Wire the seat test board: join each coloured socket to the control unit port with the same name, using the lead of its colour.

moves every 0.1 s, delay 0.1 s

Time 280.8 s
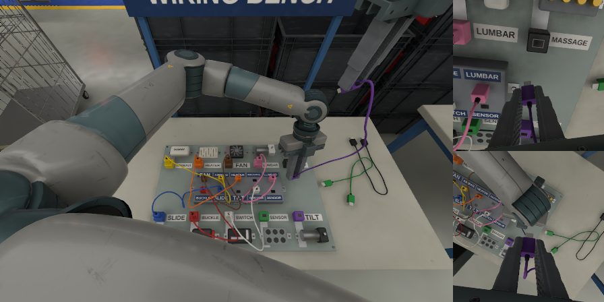C558 R563560329500600499593500537019e628489276 L559647321504595469597504525019e474574359 E519557

R514528449489506496500 L488431496495505498500
R515536442488508495500 L482432495495505498500
R513542441487508495500 L474435493494506498500
R508549445486508496500e510517504 L461444490494506499500
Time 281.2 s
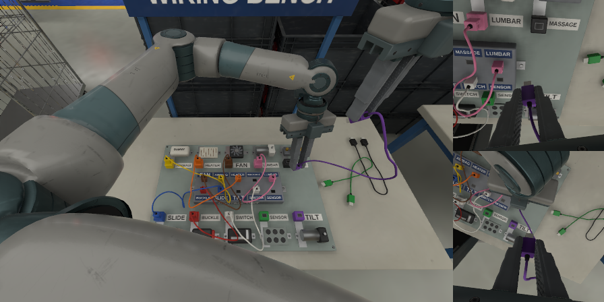C557 R567569315504599489595500530019e631490273 L555626320504593465598503519019e470563362 E519557

R502556452485508496500e505521515 L450455487494505499500
R496562460485509496500e498526527 L440469485494505499500
R490567469486509497500e493532537 L434481484494505499500
R486569476486509497500 L431494483494506499500
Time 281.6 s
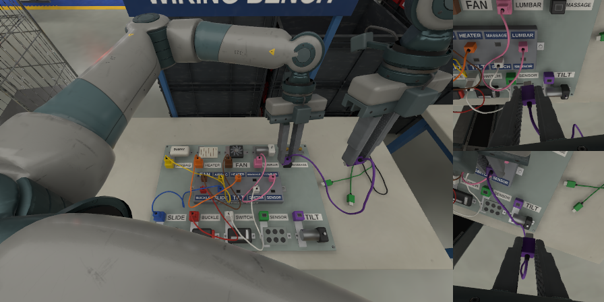C557 R568587300506596473598500521019e634496276 L540612317504591459599502514019e458557365 E519557

R484571481486508498500 L432505483494506499500
R483572483486508498500 L438521483494506499500
R484573486487508498500 L447536486494505499500
R487574487487508498500e485560540 L461551489494505499500
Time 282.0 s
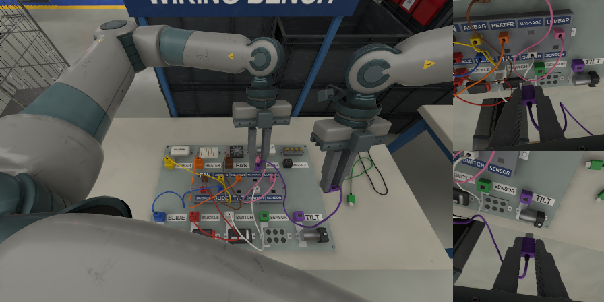C557 R564610294505590457599500512019e630509290 L520614312503588454600501507019e439560365 E519557

R491574490487508499500e486562534 L474560492495505500500
R494570491488508499500 L486561495496505500500
R497563493490507500500 L493557497497504499500
R499550495494505500500 L497546498
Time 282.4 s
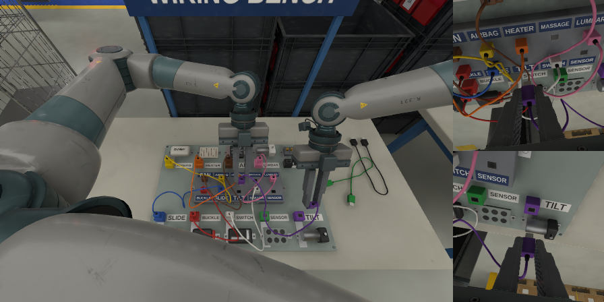C558 R561633291502583444600500503019e626528302 L512632310501585448600501502019e429572362 E519557

R500538496e499537506 L497535498499501499500
R499523497e501526502 L498521498
R499512498500500500500
hold
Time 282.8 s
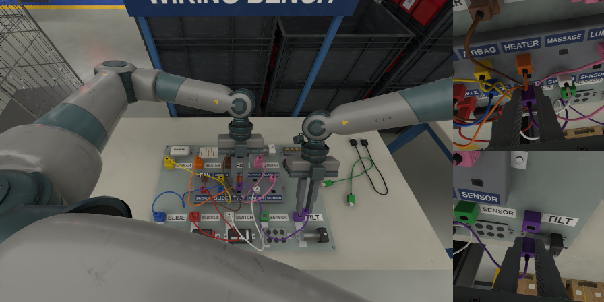C558 R561645290500580440600500500019e625541305 L511643309501585447600500500019e428580360 E519557

L500501499
hold
L500500499
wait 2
R501499499
L501500499
